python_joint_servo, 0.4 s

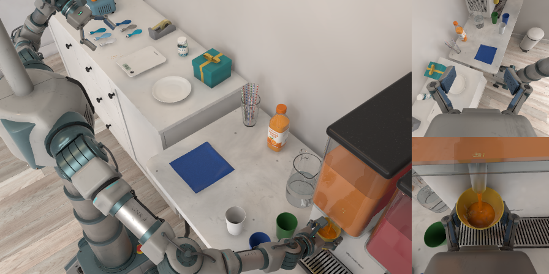R joints 21 65 -37 60 -31 15 -81, 568 -633 197, 89 3 -45, 3 -100 1, 70. L joints 16 67 30 143 -66 84 -13, 299 236 559, 41 -66 -63, -91 -38 -20, 96. Torso joints 483. Base. Camera -34 -918 1318, 35 56 -75, 82 -57 -5
right.servo_j([0.369, 1.133, -0.645, 1.045, -0.547, 0.267, -1.407])
right.gripper.move(0.070)
left.servo_j([0.276, 1.169, 0.522, 2.487, -1.149, 1.470, -0.229])
left.gripper.move(0.096)
torso.move(0.483)
base.move(0.000, 0.000, 0.000)

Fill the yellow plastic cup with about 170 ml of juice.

right.servo_j([0.397, 1.131, -0.668, 1.035, -0.557, 0.270, -1.393])
right.gripper.move(0.059)
left.servo_j([0.275, 1.169, 0.519, 2.484, -1.151, 1.470, -0.233])
